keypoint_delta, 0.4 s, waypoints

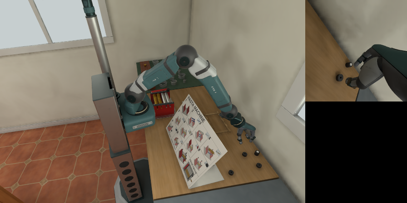R 457 771 573, 5 95 -32, 99 0 15, 25, tips 15 19 124, 15 75 125, 6 43 75. Base. Camera 865, -5 62 78, 100 8 0

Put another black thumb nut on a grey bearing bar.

R553537411493495487502495484t500500500i500500500m500500500 B500500500
